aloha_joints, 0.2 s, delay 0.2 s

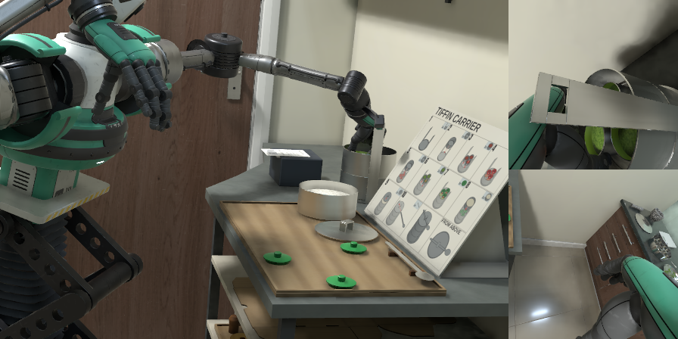R joints 120 100 -58 137 -81 102 -133, 327 -335 311, -1 0 -100, 98 -18 -1, 96, tips 15 -12 123, 21 106 124, 4 106 125, -13 107 122, -28 104 102. L joints 119 72 -115 80 51 -81 57, 528 611 104, -30 29 -91, -63 -78 -4, 30, tips 15 -15 124, 15 -77 125, 6 -45 63, -10 -43 56, -22 -42 51. Torso joints 186. Base. Camera 838 -1458 535, -26 94 -23, 95 29 8
[2.079, 1.253, -2.012, 1.399, 0.886, -1.422, 0.988, 0.32, 0.015, -0.015, 0.124, 0.015, -0.077, 0.125, 0.006, -0.045, 0.063, -0.010, -0.043, 0.056, -0.022, -0.042, 0.051, 2.101, 1.740, -1.006, 2.391, -1.418, 1.786, -2.326, 1.00, 0.015, -0.012, 0.123, 0.021, 0.106, 0.124, 0.004, 0.106, 0.125, -0.013, 0.107, 0.122, -0.028, 0.104, 0.102, 0.186, 0.000, 0.000, 0.000]

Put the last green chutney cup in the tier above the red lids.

[2.062, 1.252, -2.013, 1.397, 0.884, -1.409, 1.000, 0.38, 0.015, -0.012, 0.125, 0.015, -0.080, 0.125, 0.006, -0.044, 0.064, -0.010, -0.043, 0.056, -0.022, -0.042, 0.051, 2.101, 1.741, -1.006, 2.391, -1.418, 1.785, -2.327, 1.00, 0.015, -0.012, 0.123, 0.021, 0.106, 0.124, 0.004, 0.106, 0.125, -0.013, 0.107, 0.122, -0.028, 0.104, 0.102, 0.186, 0.000, 0.000, 0.000]
